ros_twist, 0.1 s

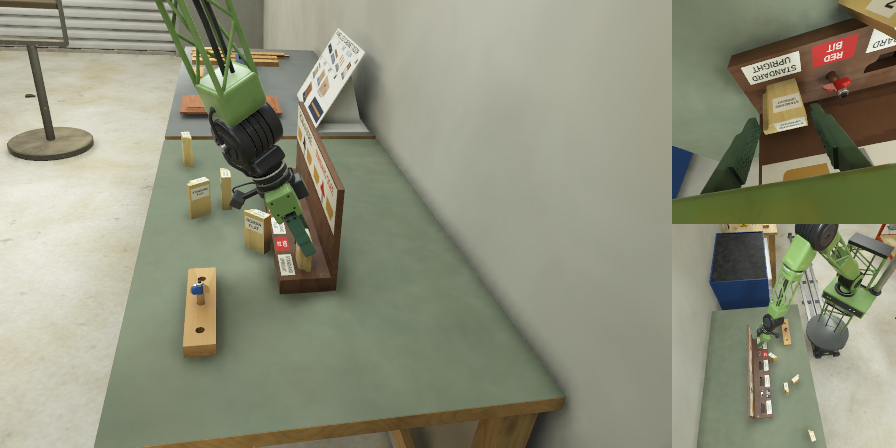R 822 -225 85, 32 -31 -90, 70 71 1, 66. Camera 136 -707 601, 74 45 -49, 55 -83 7

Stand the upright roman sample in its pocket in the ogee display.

twist: {linear: {x: -0.009, y: 0.076, z: 0.115}, angular: {x: 0.03, y: -0.04, z: 0.27}}
gripper: {position: 0.066}
